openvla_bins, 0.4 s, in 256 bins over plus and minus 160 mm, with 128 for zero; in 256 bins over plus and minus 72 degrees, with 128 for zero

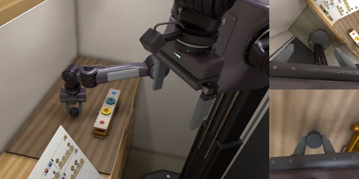R -281 100 1060, -12 78 61, 98 0 19, 40. L 78 23 440, -11 79 61, -49 -57 65, 110. Base. Camera 809, 11 -79 -61

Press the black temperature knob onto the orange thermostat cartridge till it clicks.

197 102 100 129 123 124 68 128 128 128 128 128 128 255 128 128 128
